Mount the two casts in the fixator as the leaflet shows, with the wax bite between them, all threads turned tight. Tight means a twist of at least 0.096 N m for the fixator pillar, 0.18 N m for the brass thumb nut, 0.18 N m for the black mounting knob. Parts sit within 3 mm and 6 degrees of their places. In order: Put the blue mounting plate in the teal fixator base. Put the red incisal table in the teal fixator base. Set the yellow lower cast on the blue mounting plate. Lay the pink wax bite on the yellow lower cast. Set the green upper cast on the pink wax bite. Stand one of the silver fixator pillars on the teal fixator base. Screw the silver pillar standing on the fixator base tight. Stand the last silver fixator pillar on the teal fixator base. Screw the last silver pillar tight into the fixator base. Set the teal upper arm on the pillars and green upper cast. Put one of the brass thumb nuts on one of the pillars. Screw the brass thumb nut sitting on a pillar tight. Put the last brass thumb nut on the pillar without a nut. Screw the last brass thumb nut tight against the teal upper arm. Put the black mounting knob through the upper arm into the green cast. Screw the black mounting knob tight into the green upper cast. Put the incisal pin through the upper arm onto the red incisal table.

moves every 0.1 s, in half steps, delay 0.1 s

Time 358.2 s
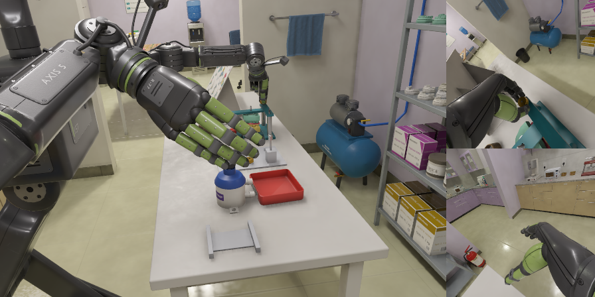C524 R497541362571564529538500408096t515488623i521606624m504606625r487607622l472604602e427538305 L527596573499600501478501402017t518469624i520436626m503439625r490459562l479459556e445543539

Lt495484495i502512497m504504497
Lt495483495i502512497m504505497
Lt496483495i501513498m504506498
Lt498482495m502506498
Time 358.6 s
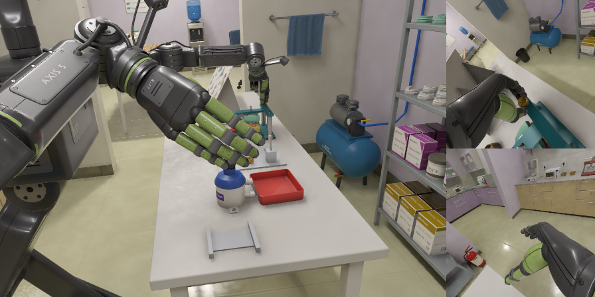C524 R497541362571564529538500408096t515488623i521606624m504606625r487607622l472604602e427538305 L527596573499600501478501402017t512469624i526439626m509436625r490459562l479459556e445543539

Li498512497
Lt498500500i502501500m501498500
Lt498503500i504499500m501496500
Lt498504500i504498500m500496500
